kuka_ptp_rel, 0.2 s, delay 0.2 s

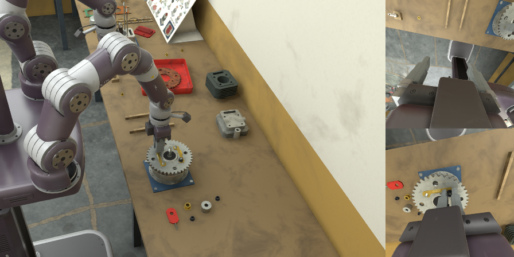R joints -26 25 36 91 1 27 -157, 401 -22 113, 0 1 -100, -3 100 1, 12. L joints 8 -19 22 126 0 50 -8, 285 221 311, 1 1 -100, -1 -100 -1, 94. Torso joints 798. Base. Camera 88 -1007 1199, 29 66 -69, 94 -32 9

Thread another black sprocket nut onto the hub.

R: PTP_REL {A1 -0.06, A2 -0.01, A3 0.15, A4 0.13, A5 0.00, A6 -0.28, A7 0.06}
R: GRIP(0.1)
